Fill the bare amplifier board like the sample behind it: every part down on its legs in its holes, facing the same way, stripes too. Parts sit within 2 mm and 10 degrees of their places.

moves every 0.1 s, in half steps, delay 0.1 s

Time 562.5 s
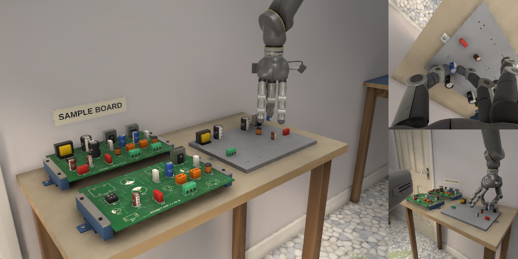C520 R560581520499600501478500402013t500480675i530611668m500517677r470611668e596438464

R416468404498552500500i500493504r500492505e443464435
R416490404498552500500r500492505e441476443
R418500405498550500500i500497502r500494503
R418500403498552500500i500497501
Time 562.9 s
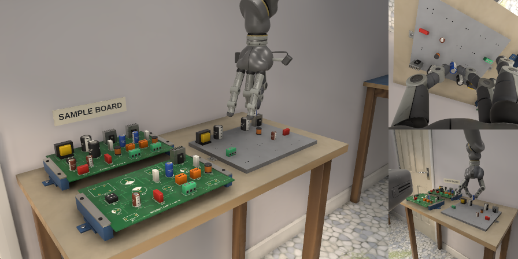C520 R543573499500600500443500418013t500480675i530602673m500517677r470601674e584429449

R418500403500552500500
R418500405500550500500i500499500r500498501
R416500404498552500500i500497501r500497501
R418500405498552500500i500496502
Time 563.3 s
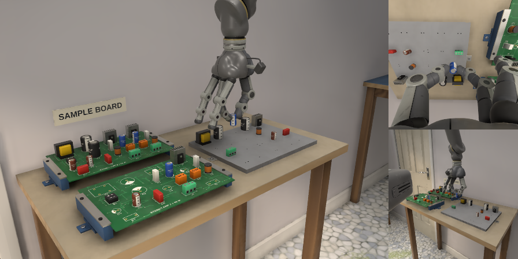C520 R524573478500600500416500446013t500480675i530599674m500517677r470598675e571427436

R418500403500550500500
R418502403500550502500
R419512407500550502500
R424524412500548500500
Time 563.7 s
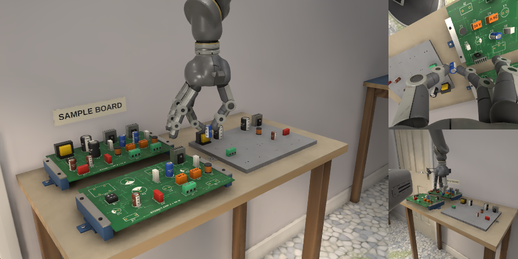C520 R505573456500600500401500484013t500480675i530595676m500517677r470595676e559429422

R442540433500536500500
R464552459500522502500
R486544482500510502500
R497524497500504500500
